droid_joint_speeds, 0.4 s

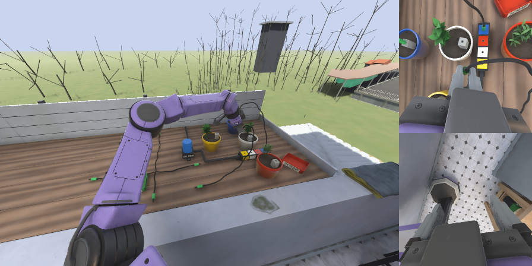R joints 159 -17 -58 79 72 -127 -4, 407 -423 374, 0 0 -100, 0 -100 0, 94. L joints 131 35 40 67 116 59 130, 711 296 183, 52 -18 -83, -67 -70 -27, 12. Torso joints 732. Base. Head 41 33. Camera 117 59 549, 63 56 -54, 66 -75 0

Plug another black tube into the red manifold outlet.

[0.00, 0.00, 0.00, 0.00, 0.00, 0.00, 0.00, 0.00, -0.63, -0.24, 0.44, -0.52, 0.40, -0.28, 0.08, 1.00, 0.000, 0.000, 0.000, 0.000, 0.00, 0.00]
